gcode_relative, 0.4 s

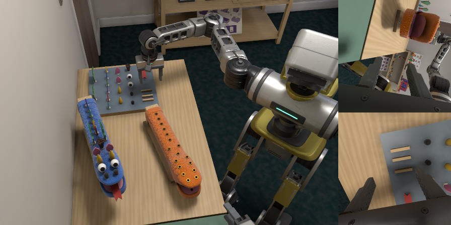R 128 -581 125, 0 1 -100, 78 -63 0, 74. L 414 5 87, -44 -84 -31, -15 -28 95, 46. Base. Camera 887 134 1107, -51 -41 -76, -63 78 1

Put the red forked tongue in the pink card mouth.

T1 G91 G1 X-48.5 Y-75.1 Z-23.6 A-0.1 B-0.1 C-1.8 S74.2
